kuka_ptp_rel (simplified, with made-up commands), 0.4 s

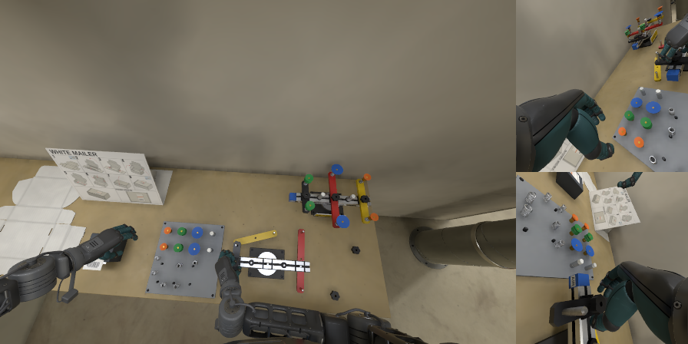R joints -6 9 -80 100 -46 -75 37, 196 92 989, 27 -32 -91, 77 64 1, 43, tips 15 17 124, 24 76 126, 6 75 126, -10 42 61. L joints 30 108 -87 120 -8 9 68, 271 450 1098, 1 1 -100, -80 60 0, 45, tips 15 -17 124, 21 -77 126, 4 -77 125, -12 -77 122. Torso joints 655. Base. Camera 219 -3 1795, 40 -2 -92, -5 -100 0

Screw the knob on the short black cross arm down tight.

R: PTP_REL {A1 0.18, A2 2.70, A3 2.42, A4 3.78, A5 7.03, A6 4.18, A7 -0.80}
R: GRIP(42.7)
R: SET_ring({ring_x 0.0, ring_y -1.7, ring_z 2.9})
L: GRIP(45.3)
